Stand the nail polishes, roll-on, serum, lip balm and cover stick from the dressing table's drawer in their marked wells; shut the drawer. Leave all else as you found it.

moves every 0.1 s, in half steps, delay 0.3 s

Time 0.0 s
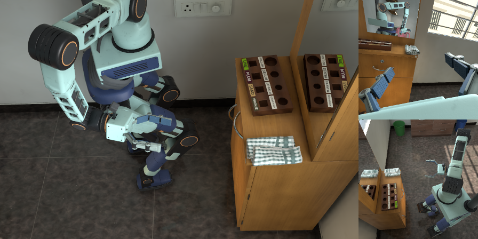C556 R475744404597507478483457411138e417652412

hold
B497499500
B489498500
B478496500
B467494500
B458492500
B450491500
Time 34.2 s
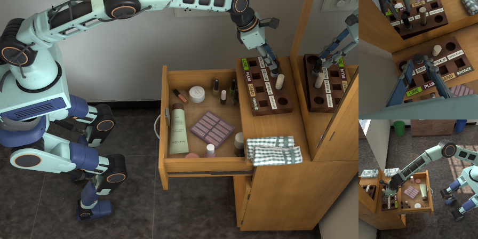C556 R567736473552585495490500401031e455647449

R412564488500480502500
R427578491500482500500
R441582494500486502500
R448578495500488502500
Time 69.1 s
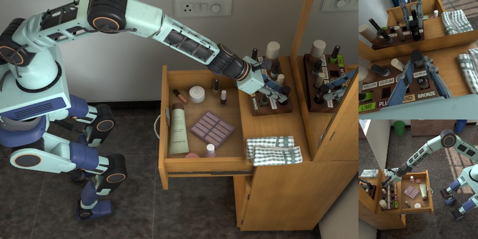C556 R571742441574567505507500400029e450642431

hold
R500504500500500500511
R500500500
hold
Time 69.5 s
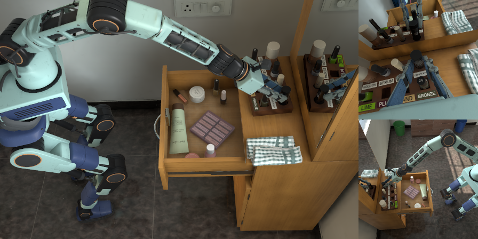C556 R571742441574567505506500400029e450642430

hold
hold
hold
hold
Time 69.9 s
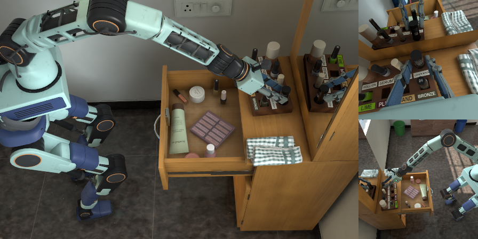C556 R571742441574567505506500400041e450642430

hold
R489484498
R477464499500498500500
R462440504500494502500
R452432513499486504500
R448450526495476507500
R448480532494468510500
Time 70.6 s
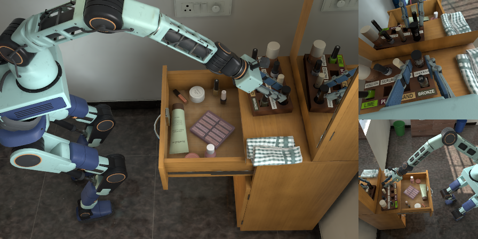C556 R568739441574567505507500400041e448639429

R442510545494464510500
R433526549496462509500
R433536551496462509500
R438538546494462510488
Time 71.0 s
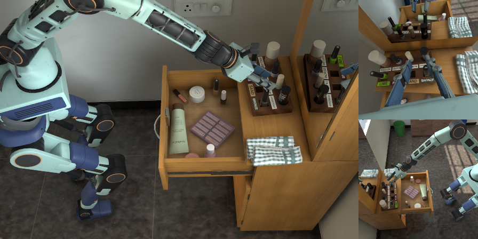C556 R558728445570570515523497403041e439626432

R440542546494462511500
R442546543496464511500
R442554543496464511500
R447556540494464510500
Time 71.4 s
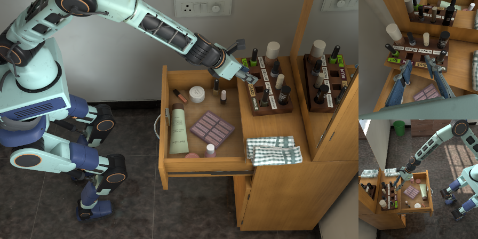C556 R544735456559575529549495413041e437625428

R447560540494464510500
R449560538494464510500
R452560535496464509500
R458556532496468509500
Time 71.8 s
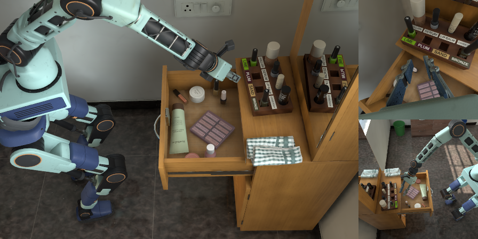C556 R532746465544581540571496430029e440628428

R468542521495478507500
R481524514497486503500
R491510506
R498502502500498500500
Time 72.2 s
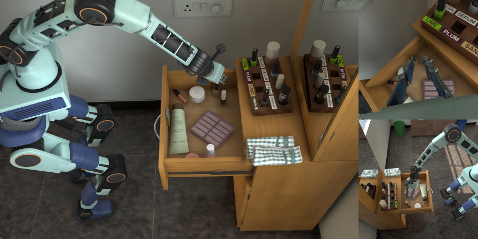C556 R521759472527585546587499450029e445635430

R500500500
hold
hold
hold
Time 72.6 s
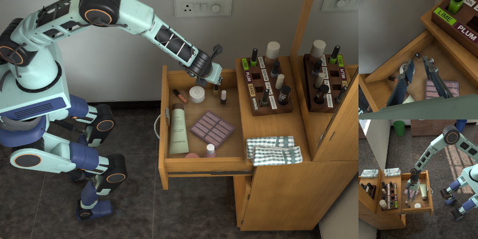C556 R519763474523586546590499456029e447636431

R502518510500500502500
R507538521
R510552527
R510552527
R509542523
R508528517
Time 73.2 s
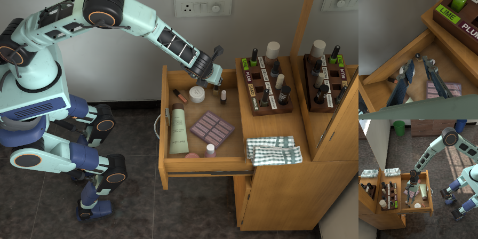C556 R519767477522586546590500456029e449639432

R504514507
hold
hold
hold
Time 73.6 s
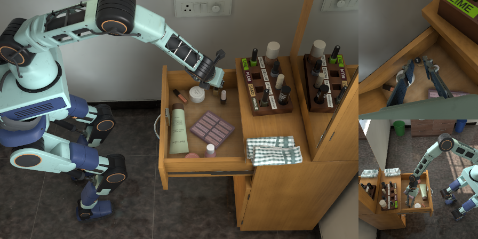C556 R521776481522586546590500456029e453647434

R500500500500500500481
hold
hold
hold
hold
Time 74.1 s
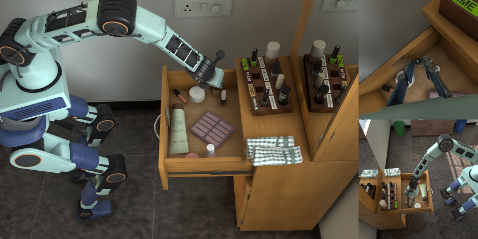C556 R522776482522586546590500456028e454648434

hold
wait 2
R500480500
R500456500e484468503
R500428500e475448509
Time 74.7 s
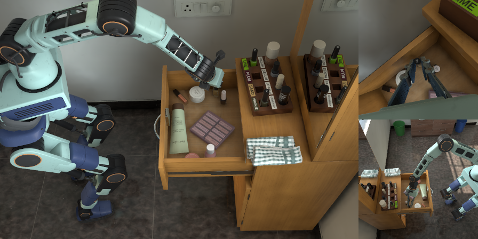C556 R522776482522586546590500456017e454648434

R502406500e467434515
R504392499e460430521
R505398497500502502500e460438523
R514414491500512500500e463448520
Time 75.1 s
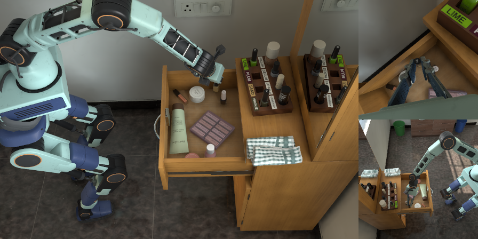C556 R521768482523586546590500456017e451641435

R522436487500522500500e471460518
R527450484500530500500
R530456479500536500500
R530462479500538500500
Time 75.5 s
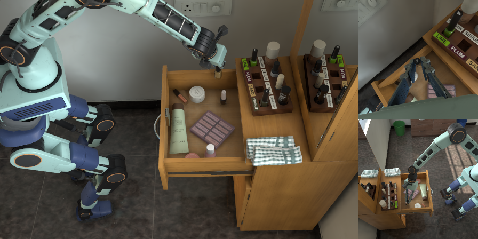C556 R523746480524586545588500452017e442627439

R532468477498538500500
R535474474498536500500
R537476474498536500500
R539482471498538500500
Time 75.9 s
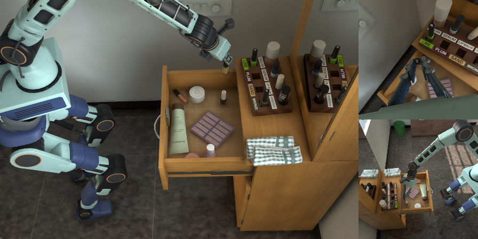C556 R529736477535586538573501432017e437621444

R540486469498538498500
R540492467500538498500
R544494466500536498500
R547498463498536498500
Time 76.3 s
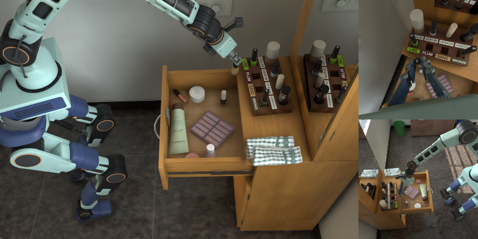C556 R537731471543586527552501415017e436619452

R551502460498536498500
R545504464500536498500
R538506469500532500500
R530508477498522500500
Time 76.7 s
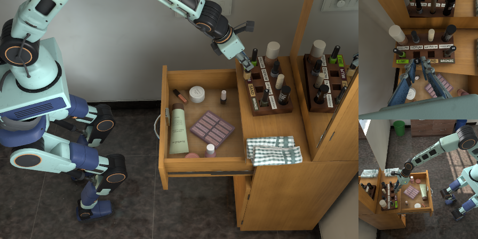C556 R546730463549586514527500404017e438623460

R521510483498512498500
hold
hold
hold
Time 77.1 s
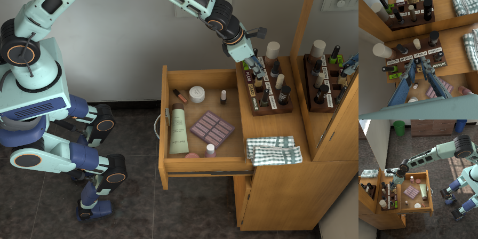C556 R555731457550586503505500400017e443630468

R500500500
hold
R500504498500498500500
R500510498500496500500
R500512500500496500500
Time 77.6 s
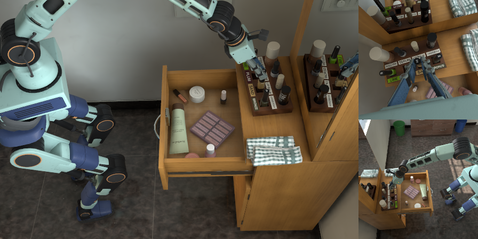C556 R556732456551586501503500400017e444631468

R498512500
R498512500
R500512500
R502512498
